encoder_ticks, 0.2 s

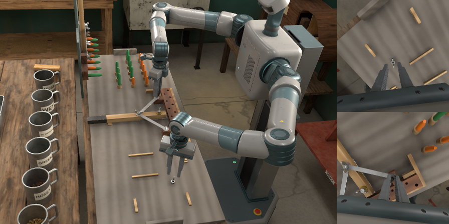R joints 87 35 -93 118 -95 87 -59, 516 -124 78, 0 0 -100, -61 -79 0, 14. L joints 102 64 -110 109 -88 79 -74, 547 406 89, 0 0 -100, 88 -47 0, 30. Torso joints 743. Base. Camera 861 1321 1204, -21 -74 -64, -97 21 8
3040,2442,990,3391,971,3037,1382,14,3208,2780,793,3292,1044,2948,1207,30,743,0,0,2048

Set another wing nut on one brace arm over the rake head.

3029,2439,987,3388,959,3034,1454,1,3207,2780,793,3292,1043,2948,1206,30,743,0,0,2048
